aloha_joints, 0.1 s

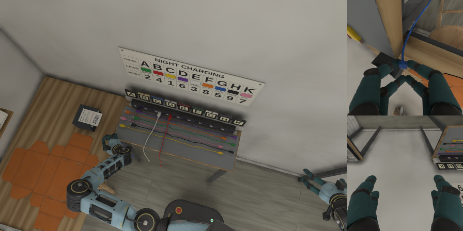R joints 26 76 22 132 -92 109 128, 391 -349 1229, 57 0 -82, 0 100 0, 112, tips 19 -66 131, 19 66 131, -19 66 131, -19 -66 131. L joints 87 90 -132 107 13 -63 73, 378 600 859, 34 69 -63, -88 0 -48, 12, tips 19 10 130, 19 -18 132, -19 -5 131, -19 7 130. Torso joints 741. Base. Camera 150 156 2227, 32 9 -94, 27 -96 0
[1.521, 1.573, -2.305, 1.875, 0.229, -1.103, 1.269, 0.11, 0.019, 0.010, 0.130, 0.019, -0.018, 0.132, -0.019, -0.005, 0.131, -0.019, 0.007, 0.130, 0.453, 1.329, 0.388, 2.307, -1.600, 1.898, 2.237, 1.00, 0.019, -0.066, 0.131, 0.019, 0.066, 0.131, -0.019, 0.066, 0.131, -0.019, -0.066, 0.131, 0.741, 0.000, 0.000, 0.000]

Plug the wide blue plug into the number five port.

[1.518, 1.700, -2.241, 1.972, 0.222, -1.067, 1.075, 0.00, 0.019, 0.006, 0.128, 0.018, -0.010, 0.130, -0.019, 0.002, 0.127, -0.019, 0.000, 0.127, 0.448, 1.321, 0.393, 2.310, -1.606, 1.902, 2.236, 1.00, 0.019, -0.066, 0.131, 0.019, 0.066, 0.131, -0.019, 0.066, 0.131, -0.019, -0.066, 0.131, 0.743, 0.000, 0.000, 0.001]
